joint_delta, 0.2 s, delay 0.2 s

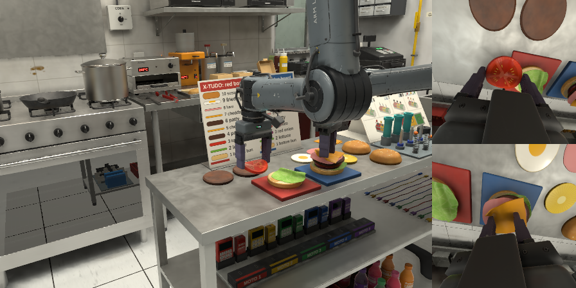R joints -14 9 -31 103 -18 -87 28, 276 -77 881, 0 0 -100, 37 -93 0, 41. L joints -18 3 -8 107 -20 -89 29, 313 184 893, 0 0 -100, 0 -100 0, 79. Torso joints 630. Base. Camera -453 735 1246, 83 -46 -30, -50 -87 -3

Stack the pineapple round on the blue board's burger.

R482487526549503458495501 L500500500500500500500499 B500500500
